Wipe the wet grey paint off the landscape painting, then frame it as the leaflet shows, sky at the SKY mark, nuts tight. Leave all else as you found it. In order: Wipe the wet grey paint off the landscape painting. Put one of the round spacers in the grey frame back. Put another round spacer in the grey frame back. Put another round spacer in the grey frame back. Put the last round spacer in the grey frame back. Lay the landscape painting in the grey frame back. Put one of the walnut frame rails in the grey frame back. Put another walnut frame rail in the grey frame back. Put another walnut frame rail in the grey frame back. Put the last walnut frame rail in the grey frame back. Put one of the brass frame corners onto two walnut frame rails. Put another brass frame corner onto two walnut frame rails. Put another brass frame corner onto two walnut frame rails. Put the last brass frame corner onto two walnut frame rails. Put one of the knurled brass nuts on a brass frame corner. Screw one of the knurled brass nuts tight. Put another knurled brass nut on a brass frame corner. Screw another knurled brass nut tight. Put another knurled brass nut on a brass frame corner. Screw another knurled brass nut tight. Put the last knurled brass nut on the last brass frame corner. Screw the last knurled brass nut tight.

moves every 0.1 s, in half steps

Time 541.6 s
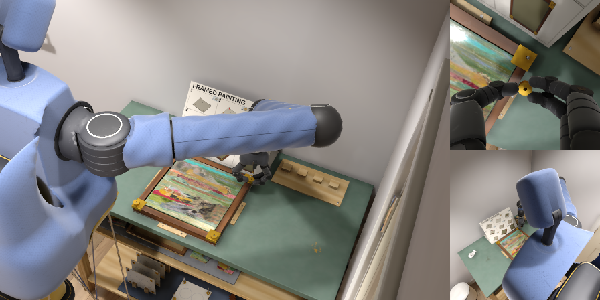C544 R551872588500600500600500501015t500478658i515516660m485515660e579722504

R500506536
R500510547
R499510544
R500510536
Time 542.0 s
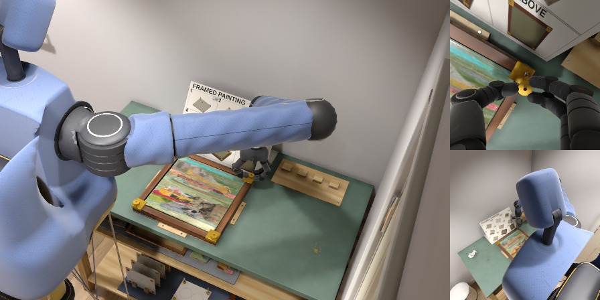C544 R551875597500600500600500501015t500478658i515516660m485515660e577724512

R499508527
R498508516
R497510508
R499508502
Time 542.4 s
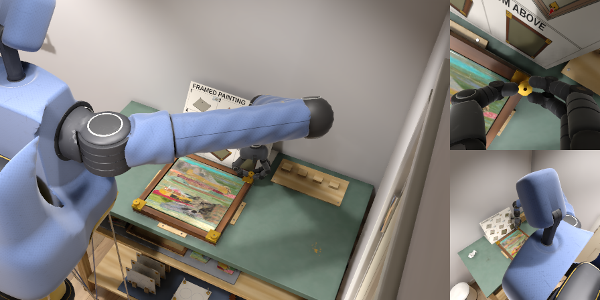C544 R552878600500600500600500501015t500478658i515516660m485515660e576726516

R498506499
hold
R494500498
R497500497
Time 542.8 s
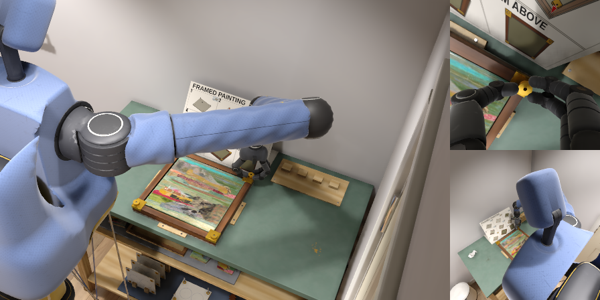C544 R551879600500600500600500501015t500478658i515515660m485515660e576726517

hold
R499498497
R498498499
hold
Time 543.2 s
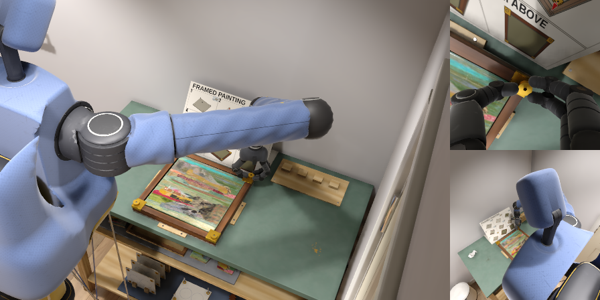C544 R552879600500600500600500501015t500478658i515515660m485515660e576727517

R497498501
hold
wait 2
R496500499t500504498i500495497
R496502499500504500500t500505498m500497499
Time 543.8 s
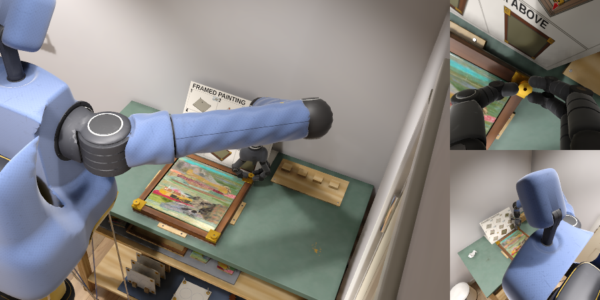C544 R552880600500600500600500501015t500478658i515515660m485515660e576727517

R498502499500520500500t500506498i500494497m500496499
R498498499500542500500
R496498499500570500500e499520496
R496498499500590500500t500506498i500494498m500496499
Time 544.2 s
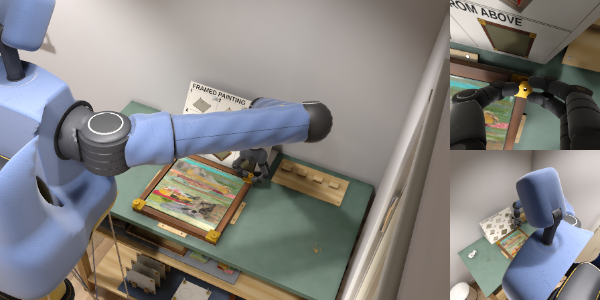C544 R552880600500600500596500472013t500479658i515514659m485514660e576729516

R496498501500598500500t500507497i500494497m500495498
R496500501500602500500e501528492
R496498501500602500500
R496498501500602500500i500494497
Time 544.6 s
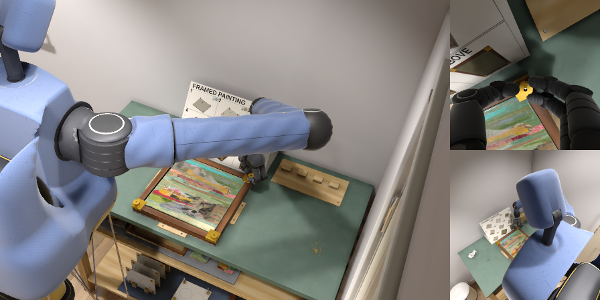C544 R552880600500600500545500411012t500479658i515514659m485514660e576734513

R497498501498602499500
R497498501498602499500e498524493
R497498503501602498500
R497498503501602498500
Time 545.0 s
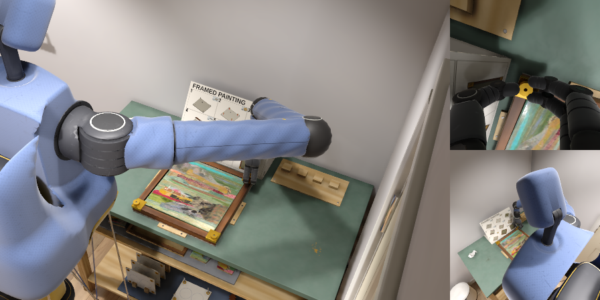C544 R552880601500600500473500404012t500480658i515514659m485514660e576739511

R497498503501602498500e498524493
R497498503500602500500
R497498503500600500500
R497498503500600500500e498522495
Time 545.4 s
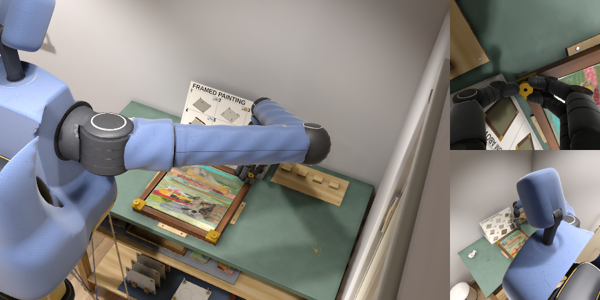C544 R552880601500600500420500440012t500480658i515515659m485514660e576744508

R499498504500602500500
R499498504500602500500
R499498504499602497500e497520497
R499498504499602497500
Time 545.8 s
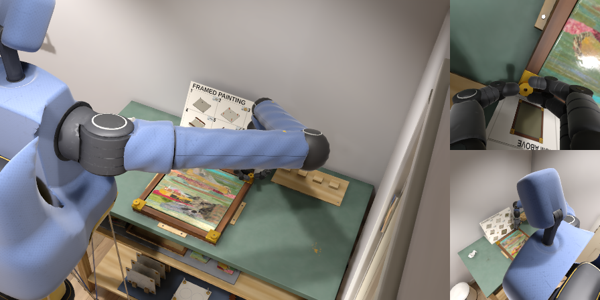C544 R552880600500600500402500518012t500479658i515515659m485514660e576747506

R499498504500602500500
R499498502500602500500e498518495
R499498502500602500500
R499498502500600500500
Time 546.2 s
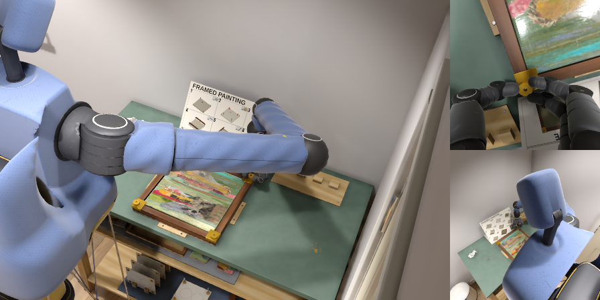C544 R552880600500600500439500580012t500479658i515514659m485513660e576751505

R499498502500602500500e497516497
R499498502498602499500
R499498502498602499500
R499498502501602498500
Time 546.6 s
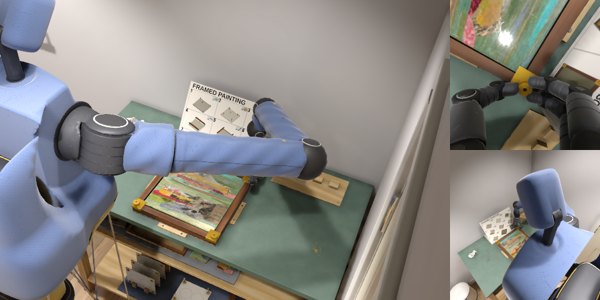C544 R552880600500600500509500600012t500479658i515514659m485513660e575754503

R500498500501602498500
R498498499500602500500e498512495
R498498499500592500500t500503499i500497499m500497499
R498498499500574500500t500501500i500499500m500499500
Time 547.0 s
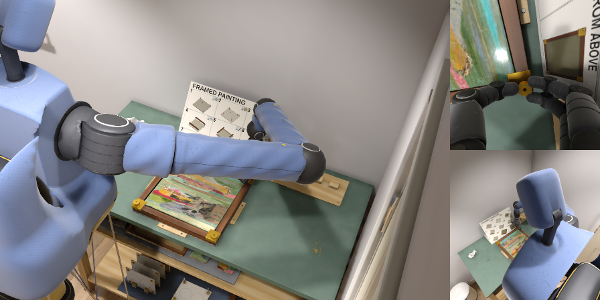C544 R552880600500600500570500571012t500478658i515514659m485513660e575757502

R498498499500540500500t500499500i500501500m500501500
R494498498500494500500t500497500i500503500m500503500
R494498498500452500500t500496500i500504500m500504500
R496496499500420500500t500495500i500507500m500509500
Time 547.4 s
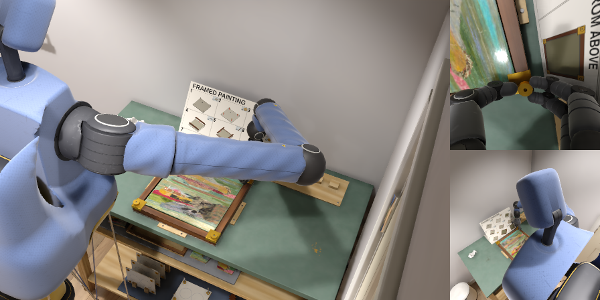C544 R552881600500600500562500579020t500475658i515518659m485516660e575758501

R496496499500404500500t500499500i500507500m500509500e504482508
R498496499500398500500t500502500
R501496498500400500500i500502501m500502500
R501496498500398500500
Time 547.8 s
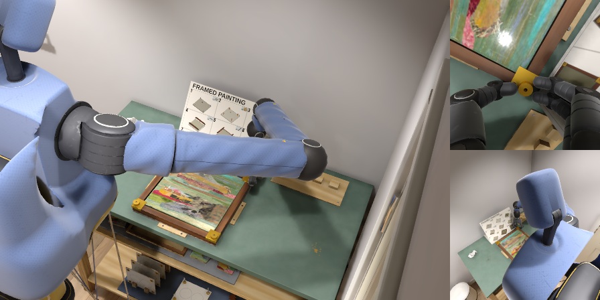C544 R552881600500600500493500600025t500475658i515523660m485524660e575755503

R500496500500398500500m500499500e502484505
R500496500500398500500m500499500
R500496500500398500500
R500496500500398500500e503482510
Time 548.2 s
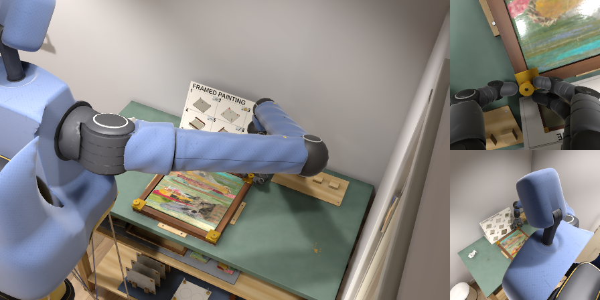C544 R553880600500600500427500569024t500476658i515523660m485523660e576751504

R499494502500398500500
R497496501500400500500
R497496501500400500500e500484511
R497496501500398500500
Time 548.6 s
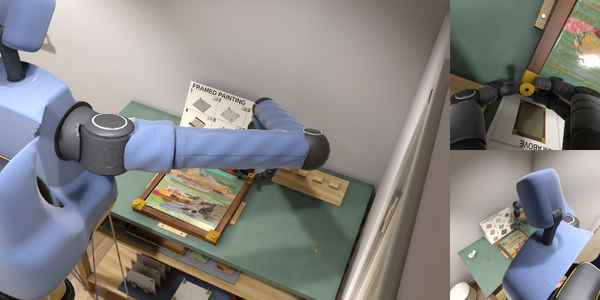C544 R553880601500600500400500502024t500476658i515523660m485523660e576747506

R497496503500398500500
R496498501500398500500e500486511
R497496503500398500500
R496496501500398500500e500478517
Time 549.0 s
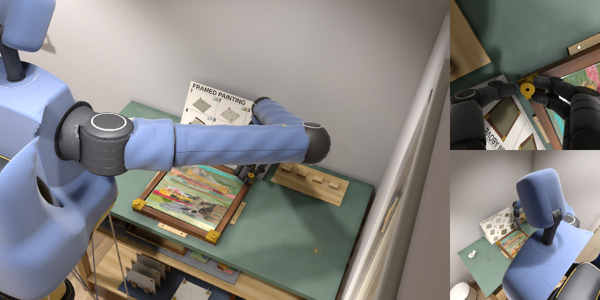C544 R552880601500600500425500434024t500476658i515523660m485523660e576744509

R496496501500398500500
R496494501500400500500
R494496500499400502500
R494496500499398502500e498478516
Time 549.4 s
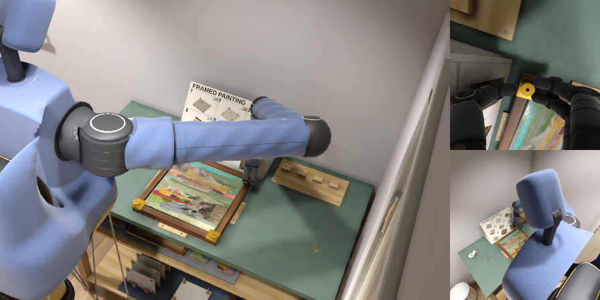C544 R552880601500600499489499401024t500476658i515523660m485523660e576739512

R496496499500398500500
R494496498502400501500
R494496498502398501500
R495496496500398500500e498478516
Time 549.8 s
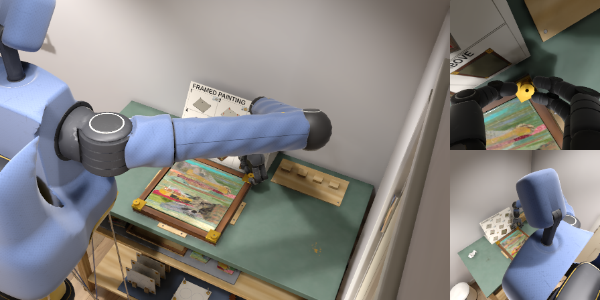C544 R551880601500600500551500414024t500476658i515523660m485523660e576735514

R495496496500398500500
R497496497500400500500
R497494497500402500500
R497496497500416500500
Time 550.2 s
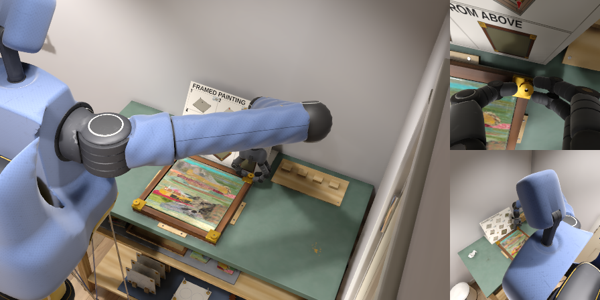C544 R551880601500600500595500470024t500476658i515523660m485523660e576730517

R497496497500436500500e497484516
R497502497500462500500
R498504499
R498504499
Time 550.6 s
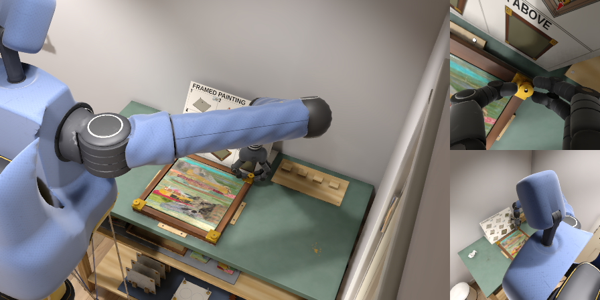C544 R551881601500600500600500501024t500476658i515523660m485523660e575727518

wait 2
R496498499500500500500
hold
R496496499t500504500i500495500m500495500
R498490499
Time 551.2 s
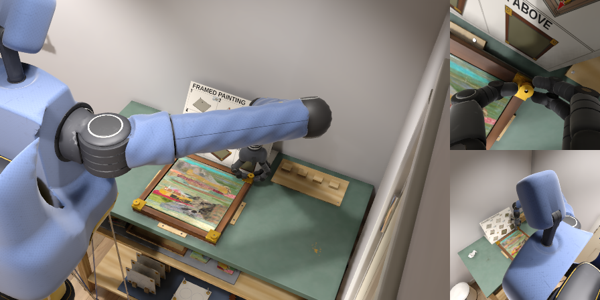C544 R551881601500600500600500501021t500478658i515521660m485521660e575727519

R498486499t500504500i500495500m500495500
Rt500499501i500494500m500501500
R496494499500508500500t500498500i500495500
R498496499500526500500t500500499i500499499m500498499
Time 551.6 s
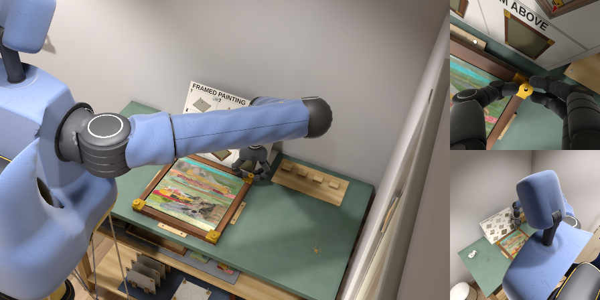C544 R551879601500600500600500497018t500478659i515516661m485521661e576727518

R497496501500550500500t500503498i500499498m500495498
R497496501500576500500t500506497i500497497m500493497
R497496501501594498500t500507497i500495497m500493497
R498496499499602497500i500496498e500524494
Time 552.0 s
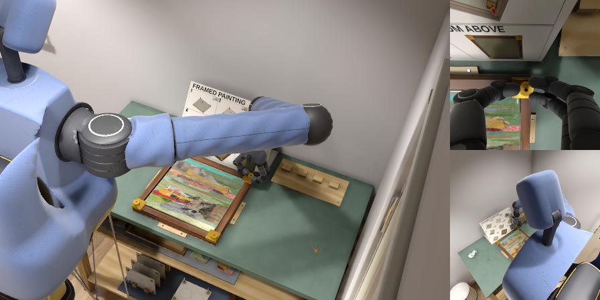C544 R551880601500600500587500451013t500480657i515515659m485518660e576731515

R499496502500602500500i500496499m500493498
R499496502500602500500t500506498i500495498
R500496500501602498500t500505498
R499496502501602498500m500493497e499520496
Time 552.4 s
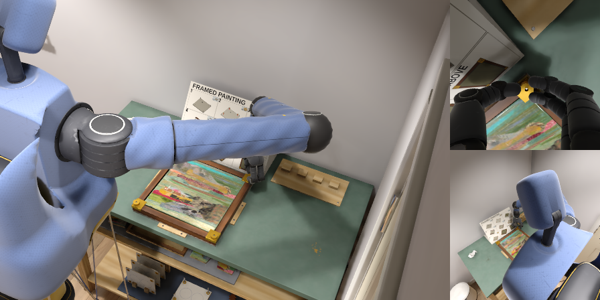C544 R552879601500600500522500403012t500481657i515515659m485518660e576736513

R499496502500602500500
R499496502500602500500
R500496500500602500500
R500496500498602499500
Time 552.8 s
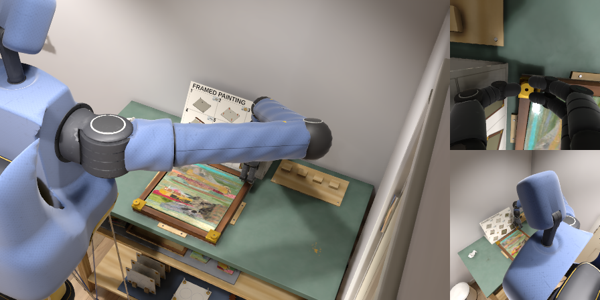C544 R552879601500600500459500409012t500482657i515515660m485518660e577740510

R497496501498602499500e498520495
R497496501501602498500
R497496501501602498500
R497496501500602500500e499520491
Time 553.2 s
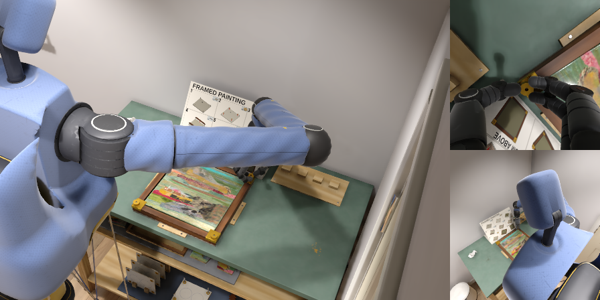C544 R553879600500600500405500469012t500482657i515515660m485518660e577744507

R499496502500602500500
R497496501500602500500
R497496501498600499500e498518495
R497496501498602499500
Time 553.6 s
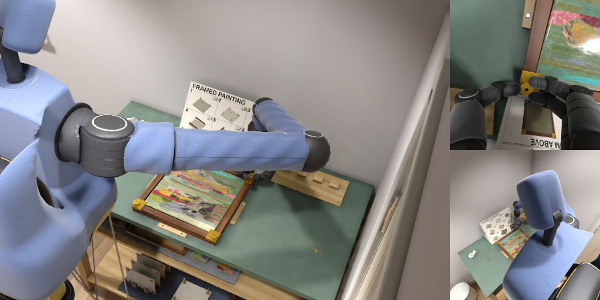C544 R552880600500600500409500541012t500481657i515515660m485517660e576748505

R497496501500602500500
R497496501501602498500e498516493
R497496501500602500500
R497496501500602500500
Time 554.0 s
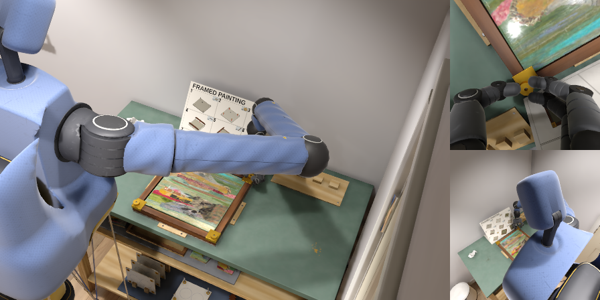C544 R552880600500600500460500592012t500481658i515515659m485517660e576751504

R497496501500602500500
R497496501500602500500e496514499
R497496501500602500500
R497496501500602500500
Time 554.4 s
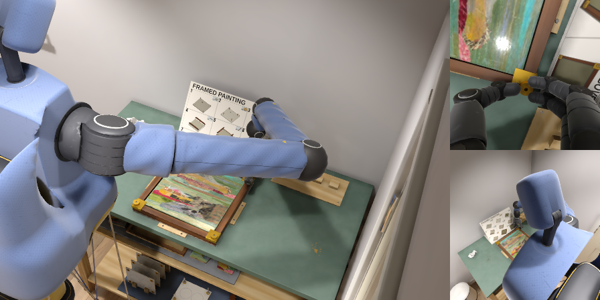C544 R551880600500600500532500595012t500481658i515514660m485517660e575755502

R497496501500600500500t500505498i500496498
R497496501500586500500t500502499i500498499m500497499e498510499
R497496501500566500500t500499500i500501500m500501500
R498496499500526500500t500498500i500502500m500502500
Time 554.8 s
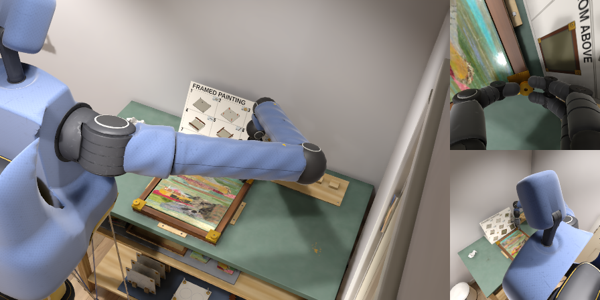C544 R551880600500600500577500563014t500479658i515515660m485518660e575757502

R499496497500482500500t500497500i500504500m500503500
R501496498500442500500t500496500i500504500m500504500
R501496498500416500500i500504500
R499496497500402500500t500499500i500504500m500503500
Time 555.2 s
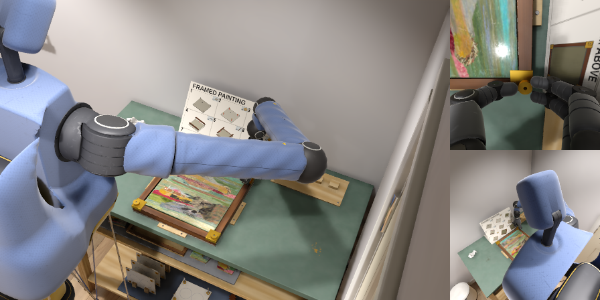C544 R552879600500600500542500591022t500476658i515519660m485521660e575756502

R499496497500398500500i500504500e504480508
R498496499502398501500
R499496502502398501500
R499498497500398500500t500500501
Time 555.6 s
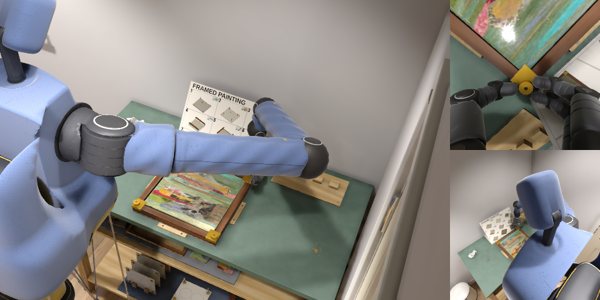C544 R552879600500600500470500595024t500476658i515522660m485523660e576753503

R500496500500398500500e502482513
R499496502500398500500
R499496502500398500500
R498498499500398500500
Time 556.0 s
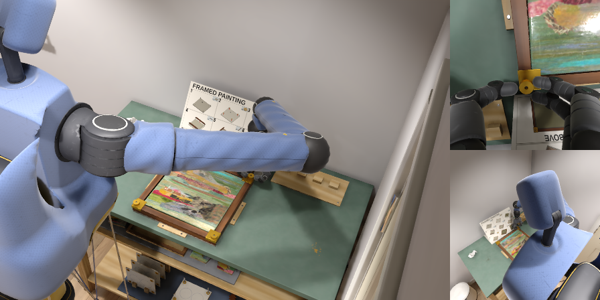C544 R553880600500600500413500550024t500476659i515523660m485523660e576749505

R499496502500398500500e500484511
R499496502500398500500
R497496501500398500500
R496498501500400500500e500486511
